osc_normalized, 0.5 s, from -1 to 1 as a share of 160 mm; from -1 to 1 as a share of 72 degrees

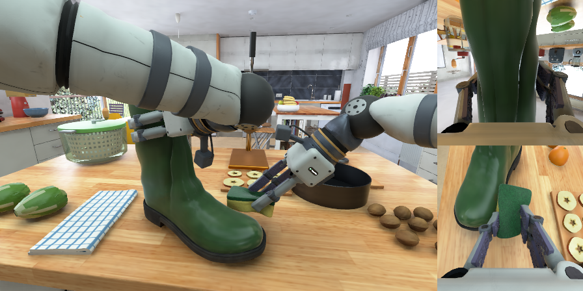R 550 -23 973, 15 66 -74, 99 -7 13, 35. L 556 193 1113, 57 78 -25, -81 59 -2, 83. Camera 156 12 1187, 96 13 -26, 14 -99 0

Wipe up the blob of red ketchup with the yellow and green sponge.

[0.004, -0.122, -0.055, -0.004, 0.002, 0.002, 0.46, 0.000, 0.000, 0.000, 0.000, 0.000, 0.000, -0.22]
